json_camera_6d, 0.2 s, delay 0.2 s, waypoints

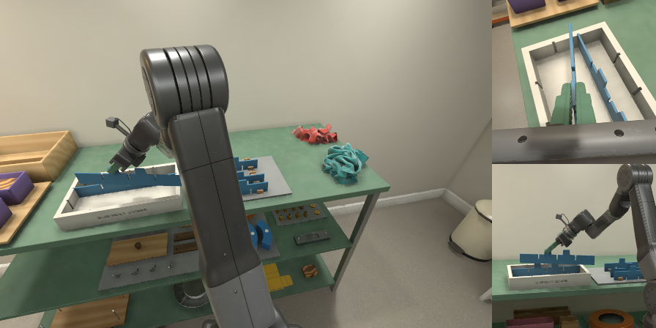R -422 16 731, -74 52 42, 4 -58 81, 4. Base. Camera 595, 0 -82 -58
{"arm": {"position": [-0.422, 0.016, 0.731], "rotation": [-0.669, -0.619, -0.412, 0.042, -0.585, 0.810], "gripper": 0.004}, "base": [0.000, 0.000, 0.000]}

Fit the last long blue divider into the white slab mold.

{"arm": {"position": [-0.459, 0.025, 0.727], "rotation": [-0.658, -0.522, -0.543, -0.203, -0.572, 0.795], "gripper": 0.000}, "base": [0.000, 0.000, 0.000]}
